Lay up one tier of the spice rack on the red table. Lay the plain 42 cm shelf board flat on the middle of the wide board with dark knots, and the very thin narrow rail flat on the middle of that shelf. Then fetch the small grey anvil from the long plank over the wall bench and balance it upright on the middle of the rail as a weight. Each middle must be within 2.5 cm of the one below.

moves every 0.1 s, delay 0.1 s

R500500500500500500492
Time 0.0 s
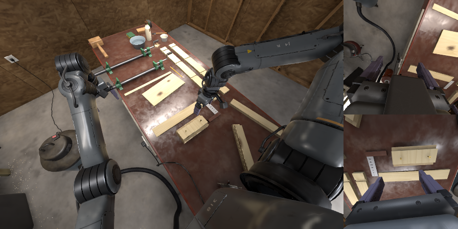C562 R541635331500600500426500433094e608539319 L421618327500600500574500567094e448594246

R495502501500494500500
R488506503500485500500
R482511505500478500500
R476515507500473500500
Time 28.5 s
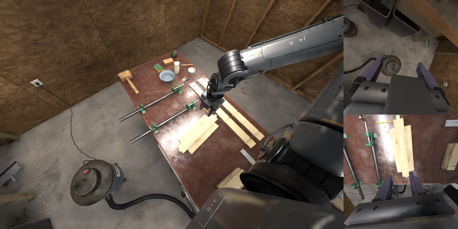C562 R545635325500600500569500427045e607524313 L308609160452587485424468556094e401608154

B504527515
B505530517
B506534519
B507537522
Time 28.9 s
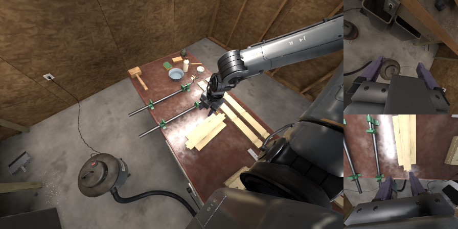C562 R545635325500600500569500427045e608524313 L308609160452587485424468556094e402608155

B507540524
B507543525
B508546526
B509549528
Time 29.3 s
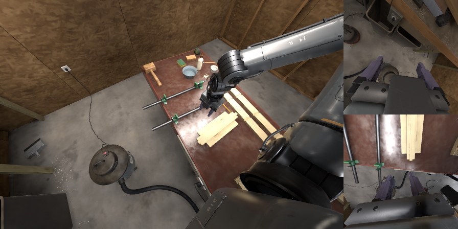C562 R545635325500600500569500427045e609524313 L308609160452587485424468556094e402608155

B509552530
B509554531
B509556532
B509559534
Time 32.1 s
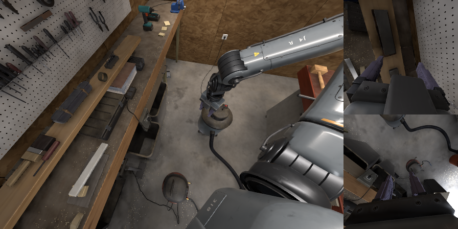C562 R545635325500600500569500427045e610524314 L307609160452587485424468556094e403608156

B510558533
B509556532
B508554531
B508551530
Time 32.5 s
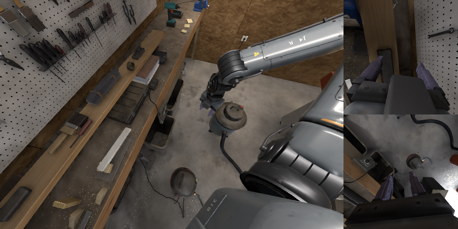C562 R545635325500600500569500427045e610524313 L307609160452587485424468556094e403608156

B508548528
B508545526
B508542524
B507539522
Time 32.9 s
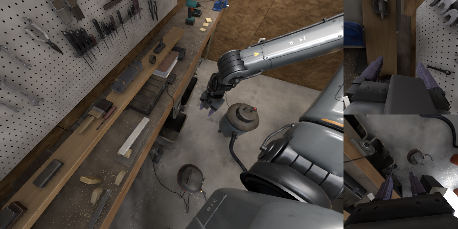C562 R545635325500600500569500427045e609524313 L307609160452587485424468556094e402608155

B506536521
B505533519
B505529517
B505526515
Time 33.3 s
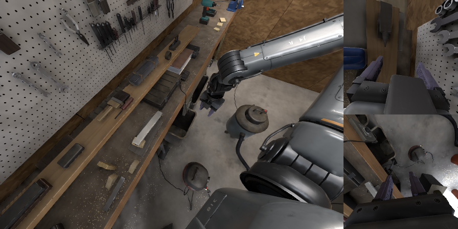C562 R545635325500600500569500427045e608524313 L307609160452587485424468556094e402608154

B504522513
B504519511
B503515509
B502512507
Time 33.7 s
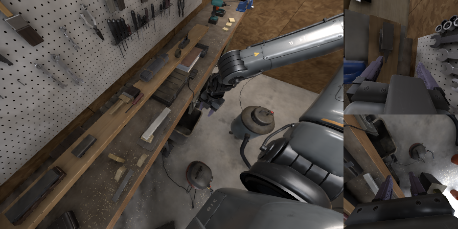C562 R545635325500600500569500427045e607524313 L307609160452587485424468556094e401608154

B501508504
B501504502
hold
hold
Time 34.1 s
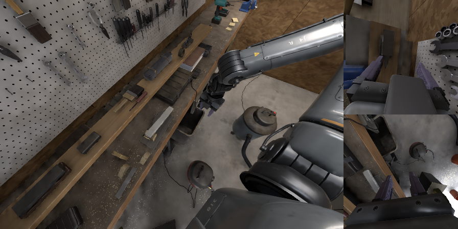C562 R545635325500600500569500427045e606524313 L307609160452587485424468556094e401608153

hold
hold
L500509493497499495472
L500518485495498490500
L500524480493497487500
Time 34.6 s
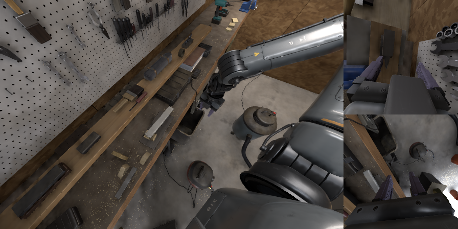C562 R545635325500600500569500427045e606524313 L307611159455588483423471557094e400608152

L500527478492496486500
L500524481493496487500
L501516486494497489500
L501508493496499494500
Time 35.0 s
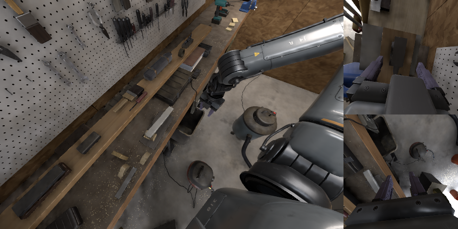C562 R545635325500600500569500427045e606524313 L307622150475592471416494554094e398604153

L500502498499500498500
hold
hold
hold
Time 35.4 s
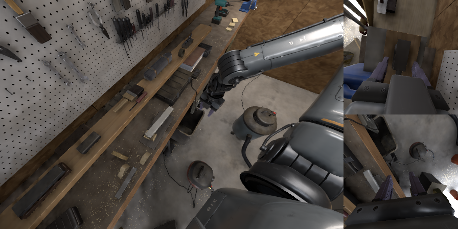C562 R545635325500600500569500427045e606524313 L308623148481593468415501553066e397602153

hold
L498511497500499500496
L497520494500499501500
L497520495
L497515496
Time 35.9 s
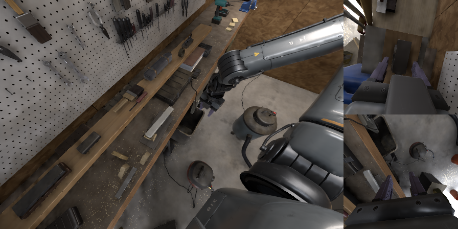C562 R545635325500600500569500427045e606524313 L307628147481593468415500552062e398604155

L498508498
hold
hold
L500500500501500500460
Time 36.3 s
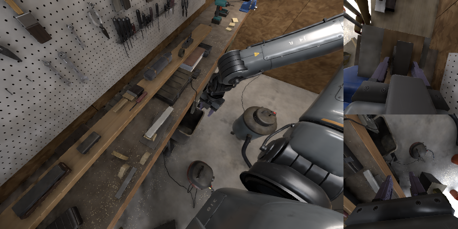C562 R545635325500600500569500427045e606524313 L306632146480593468415500552062e399606156

L500500500501500500460
L500500500500500500460
L500500500500500500460
L500500500500500500460
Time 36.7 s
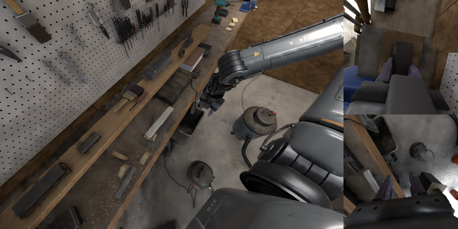C562 R545635325500600500569500427045e606524313 L306632146480593468415500552040e399606156

L500500500500500500490
L500498500500500500490
L500490500500500500490
L500478501500500501500
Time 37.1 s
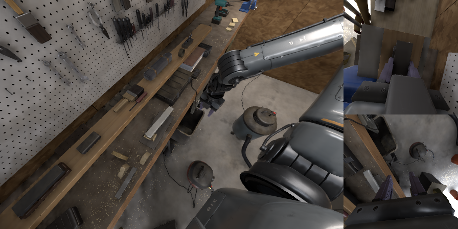C562 R545635325500600500569500427045e606524313 L306632146480593468415500553040e399606156

L496458505499500504500
L494442510499501507500
L495448513499501507500
L496463511499501507500
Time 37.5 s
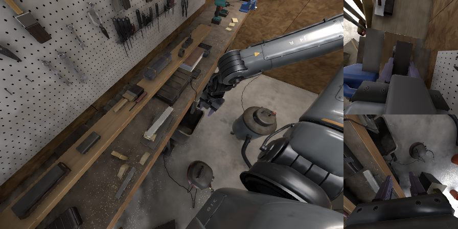C562 R545635325500600500569500427045e606524313 L306616149475592468415496553040e397601153

L497480507
L498489502499500502500
hold
hold
